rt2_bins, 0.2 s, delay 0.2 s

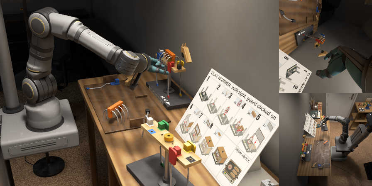R 505 -147 303, 90 -3 -43, 8 99 9, 27, tips 13 12 104, 13 66 105, 6 36 63. Base. Camera 51 -1193 761, 29 85 -44, 95 -32 0

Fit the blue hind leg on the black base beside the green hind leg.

0 142 163 127 143 140 112 169 128 128 128 128 128 128 128 128 128 128 128 128
